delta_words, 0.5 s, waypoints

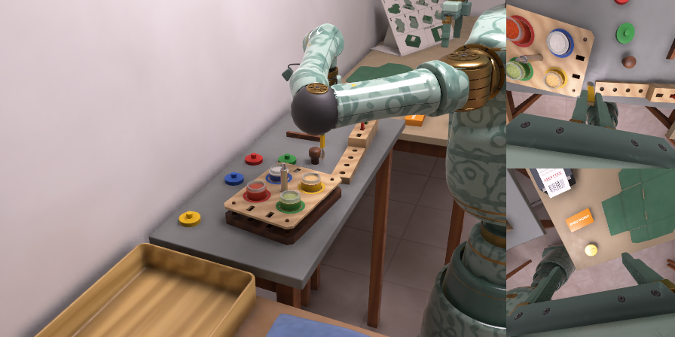R 601 481 1704, 0 100 0, 57 0 82, 110. L 140 545 1208, 0 100 1, 54 -1 84, 13. Base. Camera 705, -3 47 88, 100 5 0

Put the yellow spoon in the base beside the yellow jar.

R left 1 down 1 tipaway 0 L left 22 down 14 near 34 tipaway 0 close 6 B500500500
